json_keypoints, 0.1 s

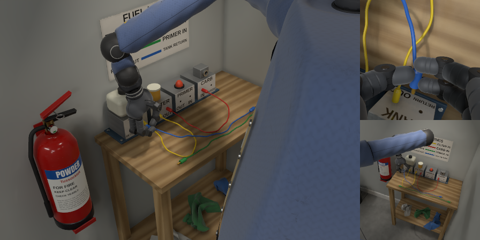R 632 -573 84, -10 -25 -96, 20 94 -27, 1, tips 0 -18 160, 15 2 160, -15 8 162. Base. Camera 63 424 919, 34 -75 -57, -92 -39 -4
{"arm": {"points": [643.7, -542.9, 199.6, 629.5, -582.9, 86.9, 633.6, -563.3, 81.4], "thumb": [0.0, -18.3, 159.6], "index": [15.2, 1.7, 159.5], "middle": [-15.2, 8.4, 162.1]}, "base": [0.0, 0.0, 0.000]}

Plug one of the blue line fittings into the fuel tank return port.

{"arm": {"points": [678.9, -539.9, 178.5, 661.2, -582.5, 67.3, 666.6, -564.3, 61.2], "thumb": [0.0, 0.7, 147.4], "index": [15.2, -10.0, 151.0], "middle": [-15.2, -10.8, 150.7]}, "base": [-0.1, 0.0, -0.001]}
